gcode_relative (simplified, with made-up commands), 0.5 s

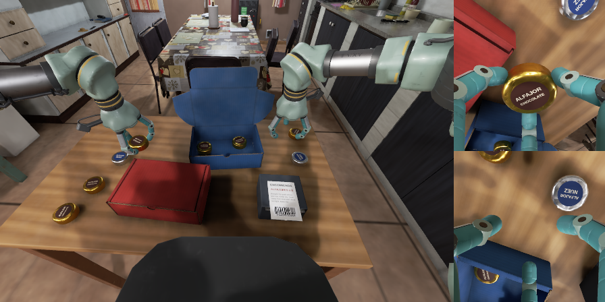R 603 -204 118, 17 -12 -98, -97 14 -18, 65, tips 0 -41 147, 35 21 146, -35 20 146. L 539 283 124, 14 -3 -99, 47 88 4, 52, tips 0 34 146, 29 -17 147, -30 -17 146. Base. Head 0 45. Camera 108 1 518, 70 0 -71, 0 -100 0

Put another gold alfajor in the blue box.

T1 G91 G1 X71.3 Y-59.0 Z-6.6 A-3.9 B5.5 C33.3 S68.0
T1 M100 (thumb) 0.0 -1.1 0.0
T1 M100 (middle) -1.2 1.0 0.0
T2 G91 G1 X38.3 Y-103.3 Z-0.4 A-0.4 B-0.8 C0.8 S37.1
